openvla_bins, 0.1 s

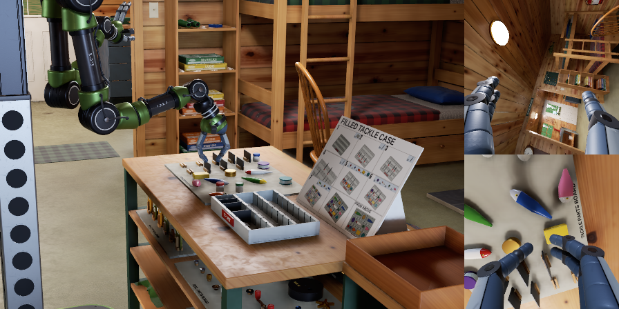R -69 11 2400, -7 97 24, -99 -4 -13, 26, tips 0 -22 145, 12 21 146, -12 21 147. L -424 -548 2921, 35 -51 79, 9 85 51, 126, tips 0 75 145, 12 -74 147, -12 -74 147. Base. Camera 718, 1 -97 -26

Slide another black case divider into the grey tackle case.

125 128 140 128 120 126 53 128 128 128 128 128 128 128 128 128 128 128 128 128 128 128 255 128 128 128 128 128 128 128 128 128 128 128 128
